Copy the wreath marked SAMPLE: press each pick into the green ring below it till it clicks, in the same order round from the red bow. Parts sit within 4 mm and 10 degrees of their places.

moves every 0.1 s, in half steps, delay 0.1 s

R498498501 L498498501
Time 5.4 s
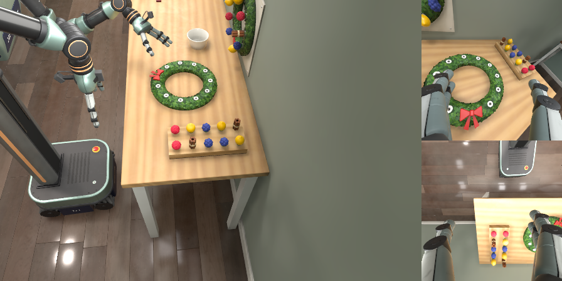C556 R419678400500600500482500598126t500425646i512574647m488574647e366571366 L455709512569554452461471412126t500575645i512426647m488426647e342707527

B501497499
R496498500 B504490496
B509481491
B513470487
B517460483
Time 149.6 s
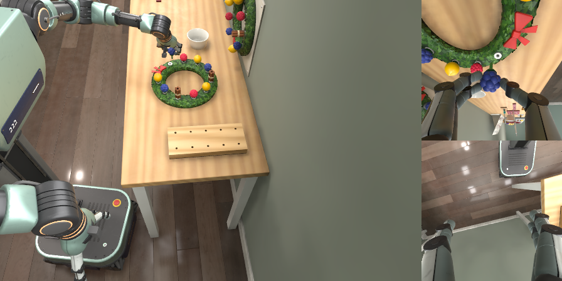C556 R440678293500600500508500600126t500425646i512574647m488574647e380571273 L463730535509587548401501517028t500521645i512476646m488476646e379666514

L489544513
L497536502
L500526500
L497524499
L496522498
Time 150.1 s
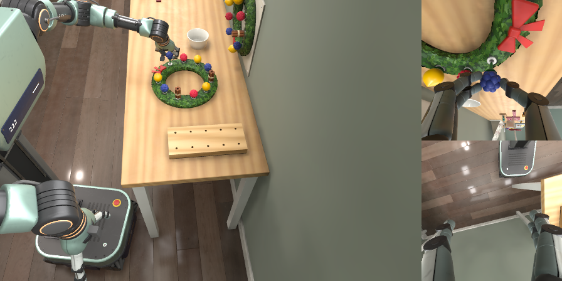C556 R440678293500600500508500600126t500425646i512574647m488574647e380571274 L461739538508588547401501517028t500521645i512476646m488476646e378672511

L496514498
hold
hold
hold
hold
L497512499
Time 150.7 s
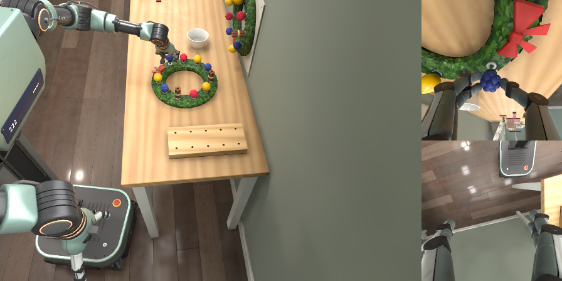C556 R440678293500600500508500600126t500425646i512574647m488574647e380571274 L461743538509588547401501517028t500521645i512476646m488476646e378675509

L497526499
L497530499
L499524498
L499520498
L497524499
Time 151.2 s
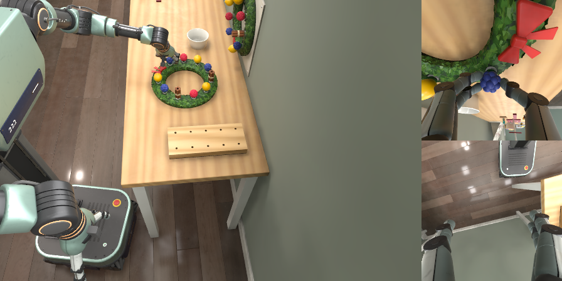C556 R440678292500600500508500600126t500425646i512574647m488574647e380571274 L461747538509587548401501517028t500522645i512476646m488476646e379679505

L499522498497500499500
hold
hold
L497510499
L497500499
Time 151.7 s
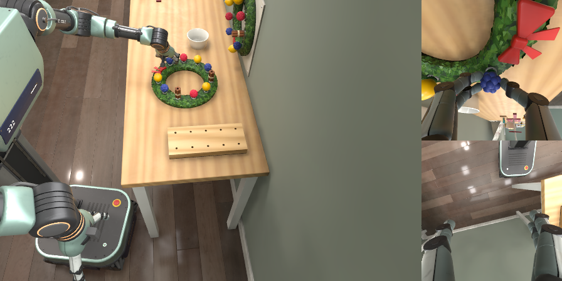C556 R440678292500600500508500600126t500425646i512574647m488574647e380571274 L461747538509587548401501517028t500522645i512477646m488476646e378679506

L499496498
L499494498
L499492498
hold
hold
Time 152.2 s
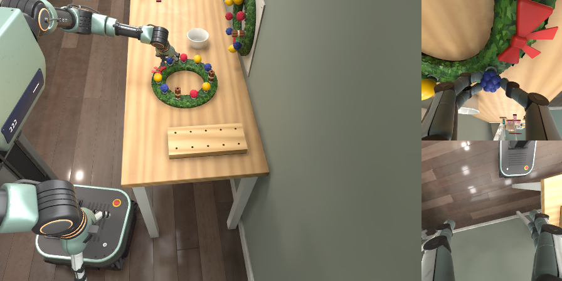C556 R440678293500600500508500600126t500425646i512574647m488574647e380571274 L461747538509588547401501517028t500522645i512477646m488476646e378678507

hold
L498498497t500485495i500512497m500512497
L498502497t500501500i500501500m500501500
Lt500501500i500499500m500499500
Lt500502500i500497500m500497500
L496500498t500503500i500496500m500497500
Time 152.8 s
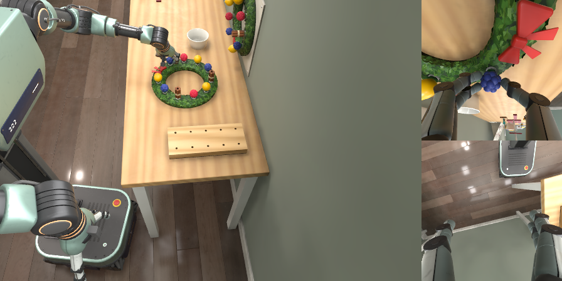C556 R440678293500600500508500600126t500425646i512574647m488574647e380571274 L461747538509588547401501517032t500524645i512475647m488475647e378678506

L497494499t500509500i500492500m500492500
L497476499t500518500i500485500m500484500
L497454499t500516500i500486500
L497432502
L495416507500496500500
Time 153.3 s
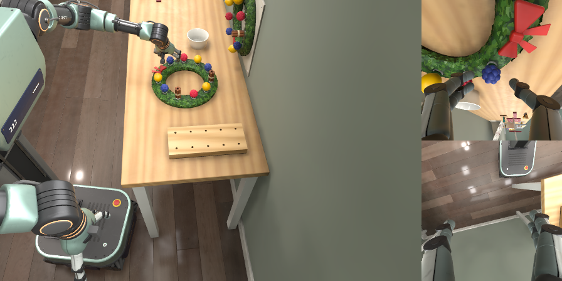C556 R440678293500600500508500600126t500425646i512574647m488574647e380571274 L461741538509588547401501517064t500541646i512460647m488459647e378674509

L494408526500486500500i500498500
L494412550498474501500
L491430577498468501500
L488450592500466500500
L486468593500470500500
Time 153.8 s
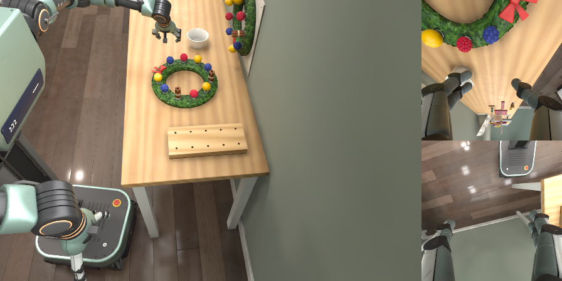C556 R440678293500600500508500600126t500425646i512574647m488574647e380571274 L460720553499588548400501495069t500544645i512458647m488457647e382654518

L487480583500474500500
L489490562501484502500
L493494541503492501500
L496494521
L496496505502500499500
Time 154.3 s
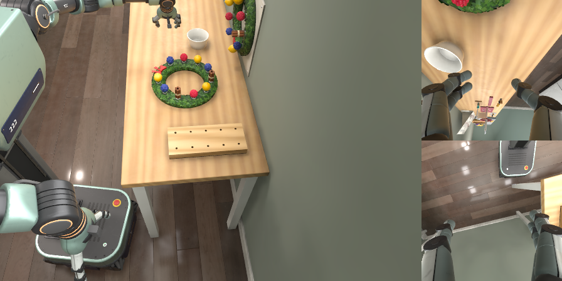C556 R440678293500600500508500600126t500425646i512574647m488574647e380571274 L458717568492588547402501482069t500544645i512458647m488457647e387659515

hold
hold
hold
hold
hold
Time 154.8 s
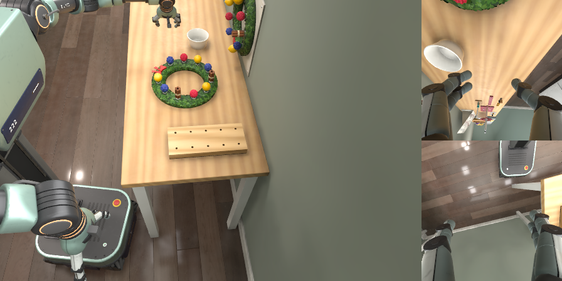C556 R440678293500600500508500600126t500425646i512574647m488574647e380571274 L457717568492588547402501482069t500544645i512458647m488457647e386659515

hold
hold
hold
hold
hold
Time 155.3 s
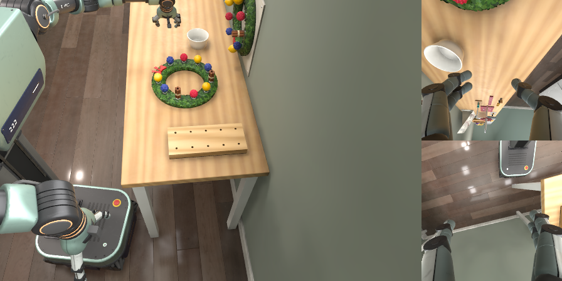C556 R440678293500600500508500600126t500425646i512574647m488574647e380571274 L458717568492588547402501482069t500544645i512458647m488457647e386659515

done
